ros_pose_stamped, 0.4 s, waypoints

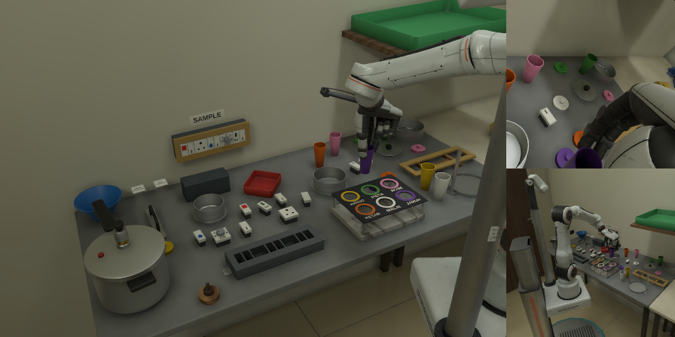R 496 251 182, 1 2 -100, 87 -50 0, 35, tips 21 37 177, 34 94 178, 9 93 178, -14 61 80, -31 59 72. Base. Camera -692 509 842, 85 6 -52, 4 -100 -6
pose: {position: {x: 0.4963, y: 0.2512, z: 0.1817}, orientation: {x: -0.866, y: -0.500, z: -0.007, w: 0.005}}
gripper: {position: 0.0348}
thumb: {thumb_x: 0.0213, thumb_y: 0.0372, thumb_z: 0.1765}
index: {index_x: 0.0335, index_y: 0.0938, index_z: 0.1783}
middle: {middle_x: 0.0087, middle_y: 0.0927, middle_z: 0.1782}
ring: {ring_x: -0.0142, ring_y: 0.0609, ring_z: 0.0799}
little: {little_x: -0.0309, little_y: 0.0591, little_z: 0.0724}
base: {forward: 0.0000, left: 0.0000, turn_left: 0.000}

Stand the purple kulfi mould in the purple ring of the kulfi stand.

pose: {position: {x: 0.4124, y: 0.1446, z: 0.1756}, orientation: {x: -0.898, y: -0.440, z: 0.002, w: 0.005}}
gripper: {position: 0.0199}
thumb: {thumb_x: 0.0216, thumb_y: 0.0439, thumb_z: 0.1753}
index: {index_x: 0.0329, index_y: 0.0896, index_z: 0.1777}
middle: {middle_x: 0.0086, middle_y: 0.0900, middle_z: 0.1775}
ring: {ring_x: -0.0144, ring_y: 0.0613, ring_z: 0.0795}
little: {little_x: -0.0302, little_y: 0.0586, little_z: 0.0729}
base: {forward: -0.0001, left: 0.0000, turn_left: 0.000}
